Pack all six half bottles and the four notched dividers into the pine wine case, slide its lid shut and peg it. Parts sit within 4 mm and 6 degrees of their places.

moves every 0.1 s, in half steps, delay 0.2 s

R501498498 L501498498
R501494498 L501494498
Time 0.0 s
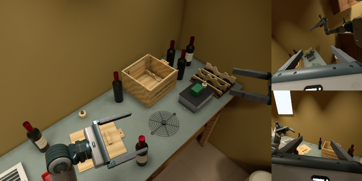C548 R592633380410508542542510590128e711686367 L502652340589514542538527412128e449719278

R501484496e497488501 L501484498e501486503
R501470496e497474501 L501470496e502472501
R501454496e500458500 L501454496e502456501
R499440496e495446502 L501440496e499444502
R501432496e494438506 L501432496e498436506
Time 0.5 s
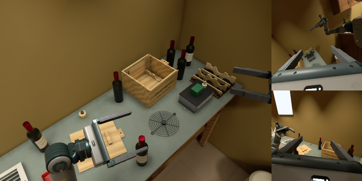C548 R592628380409508542542510590128e711682367 L502647340589514542538527411128e449715278

R501434498e492442506 L499436497e498438506
R501442498e494448504 L499442497e499444504
R501448498e497454503 L501448498e501450503
R501450498e497454501 L501450496e502452501
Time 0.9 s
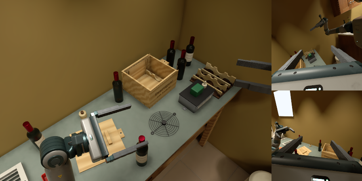C548 R592618380409509542542510590128e710672368 L502637340589514542538527411128e449705278

R501448498e498452499 L501448496e502452501
R499448496e500452500 L501448498e502452501
R499448496e497450501 L501448498e502450501
R501446496e497450501 L501448498e502448501
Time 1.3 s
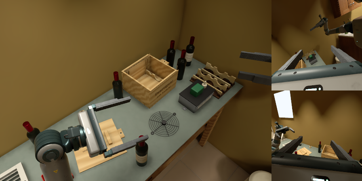C548 R592610381409509542542510590128e710663368 L502629340589514542538527411128e449696278

R501444498e497448501 L501444498e502446501
R501448498e501450498 L501448496e503450499
R501458496e506458496 L501458496e505460498
R501476496e504474495 L501476496
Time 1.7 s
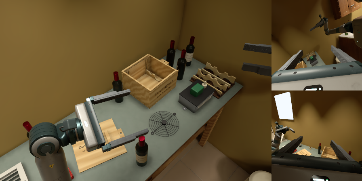C548 R592601380409509542542510590128e711654368 L502620340589514542538527411128e449687278

hold
L501496498
hold
hold
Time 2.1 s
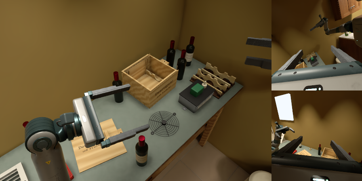C548 R592597380410509542542510590128e712651367 L502616339589514542538527411128e449684278

hold
R499504502501502498500
R499518510500504494500
R496542524500506487500
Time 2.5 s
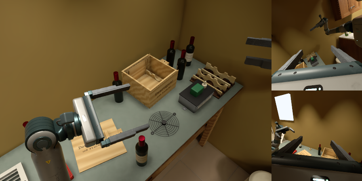C548 R592597381410509542543510590128e712651367 L502616340589514542538527411128e449684278

R496564537500508483500
R497586550499510478500
R498602559500510477500
R499610563500508477500
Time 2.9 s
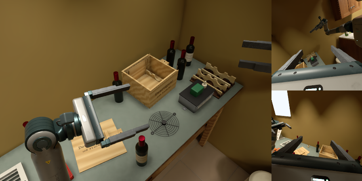C548 R591607386413517546547507588128e712653367 L502616340589514542538527411128e449684278

R501612564499506478460
R503612563498502482460e521538476
R507612564499500485472e525536471
R510612563498500489500e528536468
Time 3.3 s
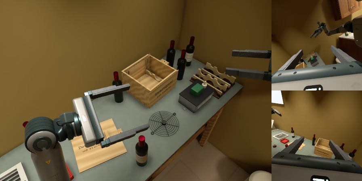C548 R591629399417529548550500586086e714659363 L502616340589514542538527411128e449684278

R512610563499498491500
R512610562499496491500
R514610562498496493500
R516610563498494493500
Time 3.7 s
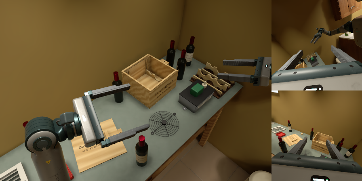C548 R593648410418534546549498587086e719665358 L502616340589514542538527411128e449684278

R519610562498494495500
R521610562498494495500
R521608560497494497500
R521606560497494497500
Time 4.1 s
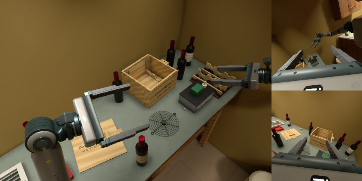C548 R595665420417537543546498589086e721670353 L502616340589514542538527411128e449684278

R523608561497494497500
R523608561498494495500
R525606562498494495500
R524596557498496495500
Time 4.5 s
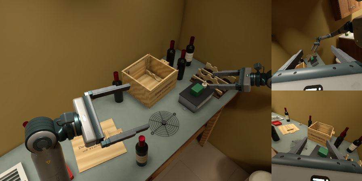C548 R599686432416539538541499591086e720676352 L502616340589514542538527411128e449684278

R521584548498496495500
R516562533
R512540521499498497500
R507520511
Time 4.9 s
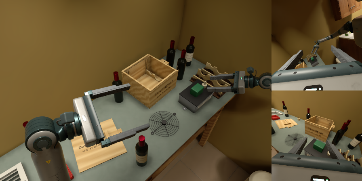C548 R603699440416541536539500592086e716682353 L502616340589514542538527411128e449684278

hold
hold
hold
hold
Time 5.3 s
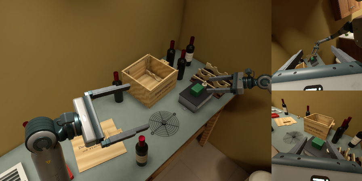C548 R603702442416542535539500592086e714684353 L502616340589514542538527411128e449684278

hold
R499496496
R499494496
hold
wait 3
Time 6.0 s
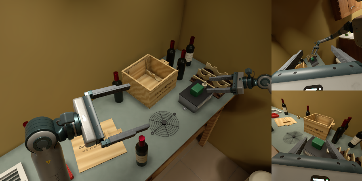C548 R603701442416542535539500592086e715683353 L502616340589514542538527411128e449684278

B505498500
B513495501
B524492502
B533488503
B542485503
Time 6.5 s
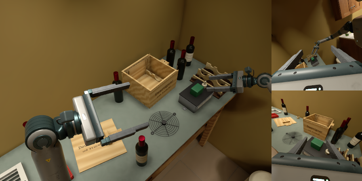C548 R602701448416542535538499592086e714683359 L501616346589514543538528412128e449684283

B548483504
B551482504
B553482504
B552482504
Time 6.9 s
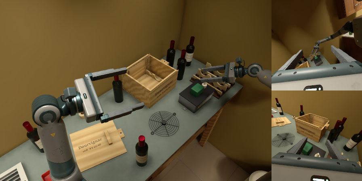C548 R598702468416542534537500593086e711683381 L499616365589514544539527412128e447684302

B550483504
B545484504
B539486504
B531489503
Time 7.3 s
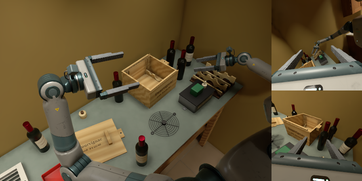C548 R594702491415542533536500593086e708683405 L495616386588514545540527412128e444684323

B521493501
B511496500
hold
hold
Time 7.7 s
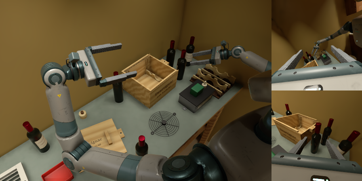C548 R592702501415542532536500593086e706683416 L494616397588514545540527413128e443684332

hold
hold
hold
hold
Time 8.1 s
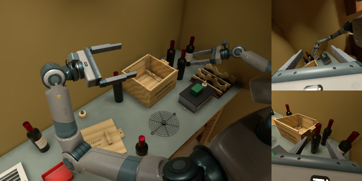C548 R592701501415542533536500593086e706683416 L494616395588514545540527413128e443684332

hold
hold
hold
hold
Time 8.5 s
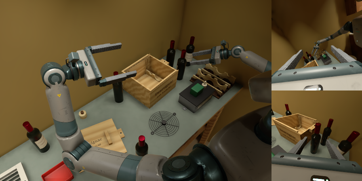C548 R592701501415542533536500593086e706683416 L494616396588514545540527413128e443684332

hold
R501504498
R501512496501498503500
R501524496503498508500
R501534496506498513500
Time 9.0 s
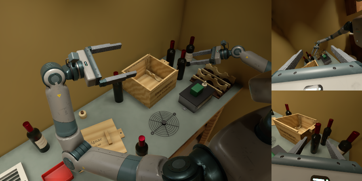C548 R592702501415542532536500593086e706684416 L494616396588514545540527413128e443684332

R501540498508498518500
R499542497508500523500
R500532496509502527500
R500524496509502527500
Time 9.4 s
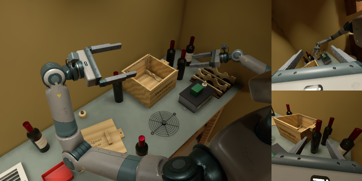C548 R592709501411532533534499594086e704692411 L494616396588514545540527413128e443684332

R500512496508504523500
R501508496507502516500
R501502496503502508500
hold
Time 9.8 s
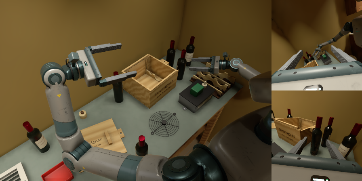C548 R592712500408520535536500593086e701703405 L494616396588514545540527413128e443684332

hold
R499498497
hold
R499498497
R497498497
hold
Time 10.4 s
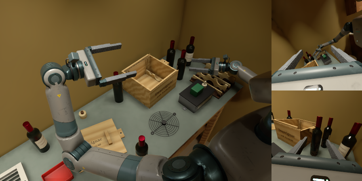C548 R592712500408517536536500593086e700705404 L494616396588514545540527413128e443684332

R499498497
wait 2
R494500500
R483500504
R466504510
